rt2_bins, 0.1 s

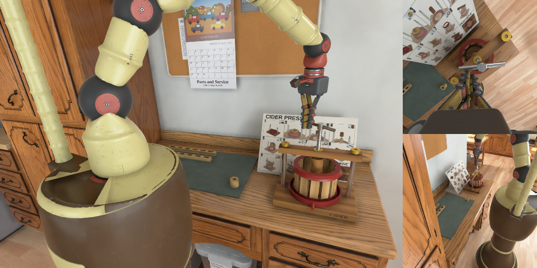R 586 -389 335, -1 2 -100, -52 -85 -1, 0. Base. Camera -342 -541 699, 76 52 -39, 53 -84 -9

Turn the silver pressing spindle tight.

0 139 122 128 128 128 131 255 128 128 128
